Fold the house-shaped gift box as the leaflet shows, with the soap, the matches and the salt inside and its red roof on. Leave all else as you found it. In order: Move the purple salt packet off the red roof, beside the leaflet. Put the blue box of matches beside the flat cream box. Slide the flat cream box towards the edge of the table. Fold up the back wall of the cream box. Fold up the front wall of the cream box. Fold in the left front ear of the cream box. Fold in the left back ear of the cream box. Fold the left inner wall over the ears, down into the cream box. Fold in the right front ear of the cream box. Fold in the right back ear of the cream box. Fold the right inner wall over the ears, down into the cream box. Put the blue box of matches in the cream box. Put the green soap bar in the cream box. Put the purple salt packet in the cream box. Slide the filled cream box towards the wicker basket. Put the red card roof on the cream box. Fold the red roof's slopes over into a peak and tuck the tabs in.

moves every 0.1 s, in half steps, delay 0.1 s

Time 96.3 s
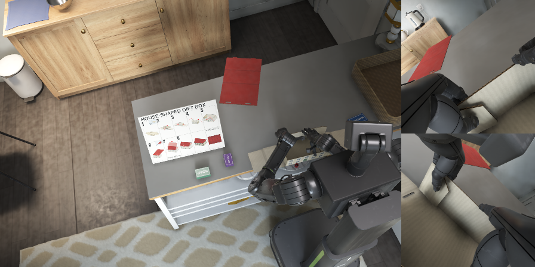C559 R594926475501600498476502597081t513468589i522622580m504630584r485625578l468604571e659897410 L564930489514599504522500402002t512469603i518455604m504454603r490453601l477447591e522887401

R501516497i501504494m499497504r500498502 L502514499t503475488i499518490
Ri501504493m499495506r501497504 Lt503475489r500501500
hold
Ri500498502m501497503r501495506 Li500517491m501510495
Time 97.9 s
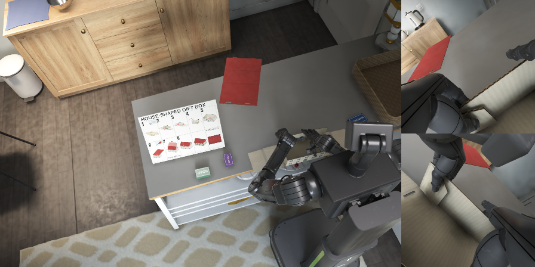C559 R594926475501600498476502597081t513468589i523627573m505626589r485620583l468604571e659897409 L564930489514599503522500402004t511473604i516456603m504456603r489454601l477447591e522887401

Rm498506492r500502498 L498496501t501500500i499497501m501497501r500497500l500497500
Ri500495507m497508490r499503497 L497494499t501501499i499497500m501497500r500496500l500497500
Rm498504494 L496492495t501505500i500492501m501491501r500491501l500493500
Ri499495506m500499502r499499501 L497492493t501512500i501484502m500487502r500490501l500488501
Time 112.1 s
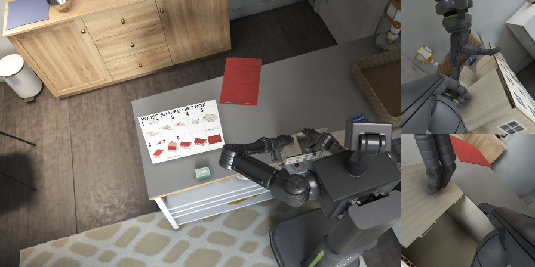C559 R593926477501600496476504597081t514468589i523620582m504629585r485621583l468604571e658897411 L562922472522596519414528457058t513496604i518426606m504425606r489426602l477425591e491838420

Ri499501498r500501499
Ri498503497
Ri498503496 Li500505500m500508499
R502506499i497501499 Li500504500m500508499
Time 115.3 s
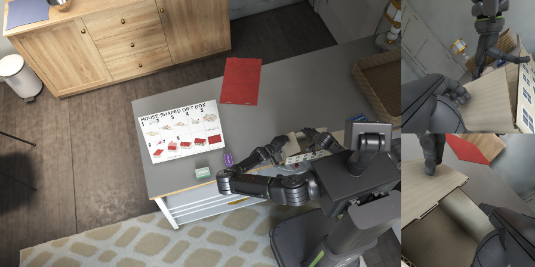C559 R594927477501600495477505597081t514468589i523622579m504629585r485622582l468604571e658897411 L560920472539588529439548436056t513495604i517426605m503427605r489426602l477425591e486856398

Ri499504493r499503496 L515520505504526522500
Ri500503495r499503495 L513518506491526525500
R502504499i500499501m500500501r500500499 L509518505483526528500
Ri501498503m500499502r500498503 L506520504483522528500
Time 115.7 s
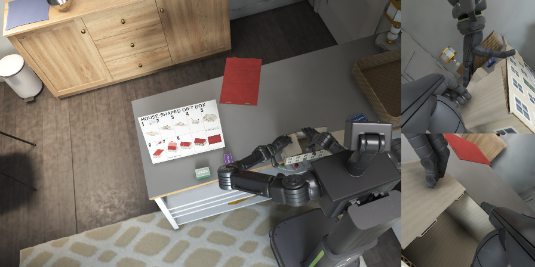C559 R594927477502600495478505597081t514468589i522625576m504629585r484625578l468604571e658897411 L562922472533589530427545448056t513495604i518427605m503426605r489426602l477425591e488853405

Rm500498503r501497504 L503520501485518527500
Ri501501499m500496504 L502524499t500500501m501500501
Ri502502497m501499501 L502524499491506514500
Ri501500499m501502497r500499501 Lm502502502
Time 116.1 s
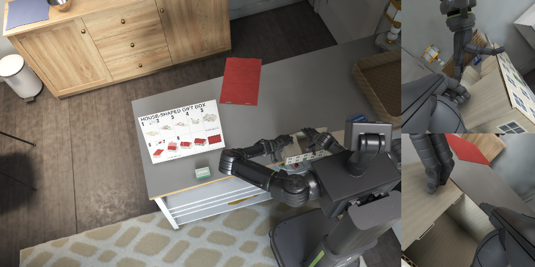C559 R593926477501600495478505597081t513468589i523623578m503629586r485622581l468604571e658897411 L562923473525594521418532454058t513495604i517425605m502425604r489426602l477425591e490842416

Ri500498502m501502496r500499502 L504526499i501504501m502503502
Rm500501498r500498503 Li501505501m502504503
Ri499501499m499499502r500499501 Lm502505503
Ri499504494 Li500506501
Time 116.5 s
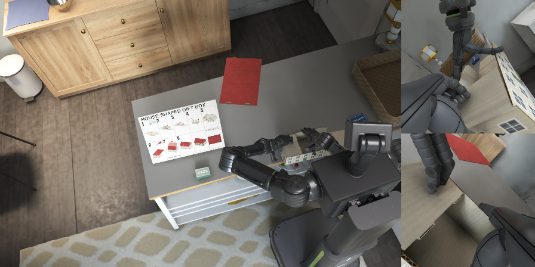C559 R593926477501600496478504597081t513468589i523622580m504630583r485622582l468604571e658897411 L562923473524595520417531454059t513495605i518423605m503423604r489426602l477425591e491841418

Ri498505493r500501498 L506526498496500506500i500507501m502506503
Ri499502496r501500499 L505520496497494499500i500507500
Ri500499502m500501498 L502516495501486491500i500507500m502506503
R503502501501500502500i501495506m500504494r500500501 L500510494502478484500i500507500m502506503
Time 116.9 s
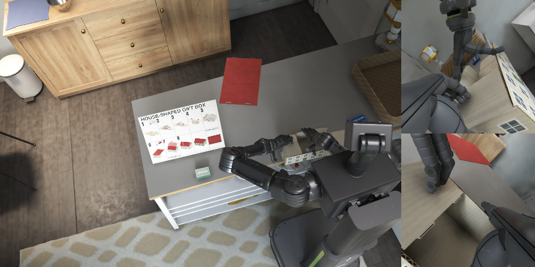C559 R594927477501600495477505597081t513468589i522626575m503630585r485622581l468604571e658897411 L562923473525594521417532454058t513495605i518425605m503424605r489426602l477425591e491842417

R502500499503500501500 L497502493505474479500i500506500m502506502
R502496499505500502500m500498503r499498503 L495496493508472476500
R504496499i500497504 L493490494508474476500i500502500m501506500
R504496499i500496505r500499501 L493490494508480482500t500499499i500498500
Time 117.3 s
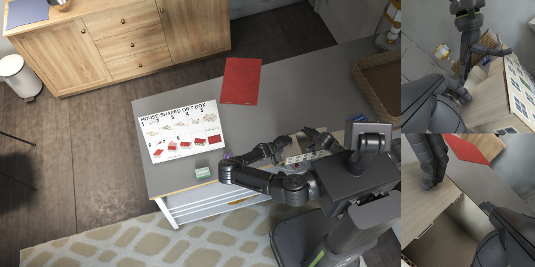C559 R594926477501600496478504597081t514468589i523621580m504633581r485622581l468604571e658897411 L562922472532591527427542446054t512496605i518431605m505427607r489426602l477425591e488852406

Ri500497504 L494494496i500496500m500503499
R502502499 L497500497502494495500i500496500m499502499
R502506499i499500501 L500502500t501499500i500497500m499501499
Ri499501499r500500499 Lm499499499
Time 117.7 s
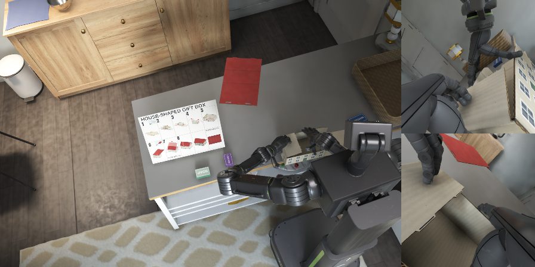C559 R594926477500600497477503597081t513468589i523619583m504629586r485621583l468604571e659897410 L561921472537587533435549442054t512495604i518428605m505430606r489426602l477425591e487858398

Ri499502497 Lm499499499
Ri499503495 Lm499498499
Ri500503495
Ri501500499 Lm499498500
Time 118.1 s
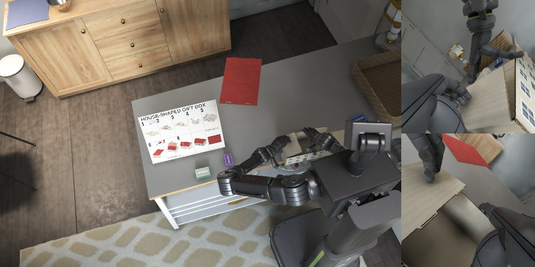C559 R594926477500600497477503597081t513468589i522622579m504629586r485622581l468604571e658897410 L561921472537587533436550441055t513495604i518426605m504428605r489426602l477425591e487858398

Ri501498502r500499502
Ri500498503r501496505 L502504499499502503500
Rr501495506 L507508502497510510500
L510514503493520520500
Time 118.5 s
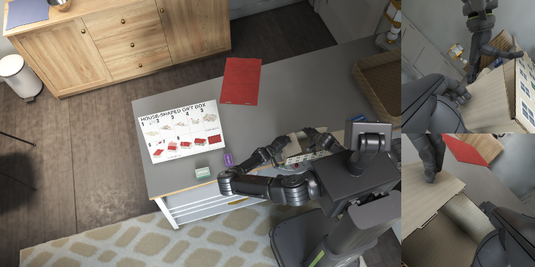C559 R594926477500600497477503597081t513468589i522621580m504629586r485621582l468604571e658897410 L561921472537587532435549442056t513495604i518426605m503427605r489426602l477425591e487858398

Ri500499501r500497504 L513520506490528530500
Rr500498502 L511522506489532532500i500501500
Rr500500501 L506518504491524527500
Rr500502497 Lm501500501
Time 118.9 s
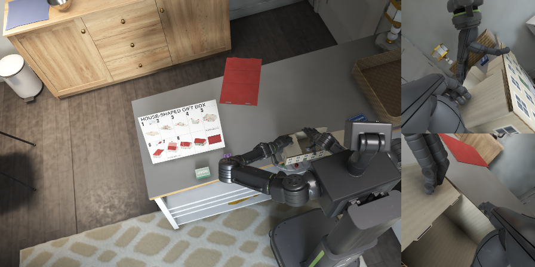C559 R594926477501600498477502597081t513468589i522620581m504629586r485620584l468604571e658897410 L563923472529592524422538449056t513495604i518426605m503427605r489426602l477425591e489850409

hold
Rr499503496 Lm501500501
Ri500498503r500500499
Ri500495506r500499501
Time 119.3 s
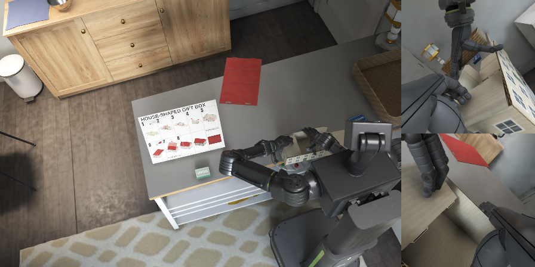C559 R594926477500600497477503597081t513468589i522621580m504629586r485623580l468604571e658897410 L562924473525594521419533452056t513495604i518426605m504426606r489426602l477425591e490845415

L504504499499502503500m500501500
R502508499i501495506 L504510499495506509500
L504518499491510514500
R503512497 L504524499489512522500
R503512497 L504526499488512524500m500501499
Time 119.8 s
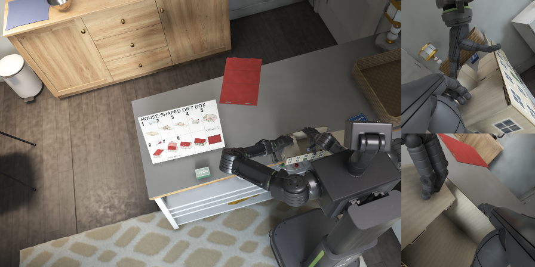C559 R594926477500600498478502597081t513468589i523620582m504629586r485622581l468604571e659897410 L563925472523595519417530453056t513495604i518427605m503426606r489426602l477425591e492843418

Ri499500499 L504522499490510519500
Ri499503495 Lm501502500
R502512499i499503494 L500510500
R502510499i499501498m500502497r500499502 Lm501503500
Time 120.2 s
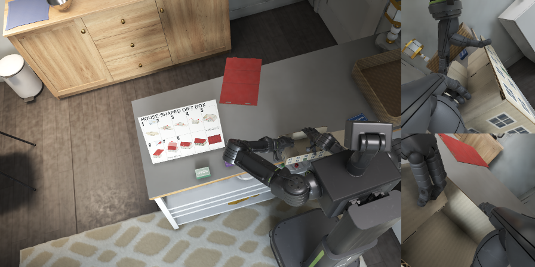C559 R594926477500600497477503597081t514468589i522622579m504629585r485622581l468604571e659897410 L563928472514598513412519457056t513495604i518427605m504425605r489426602l477425591e497837426

Ri500499502m500505493r500498503 L502502499499500503500m500503500
Ri500498504r500497504
hold
Lm500502501
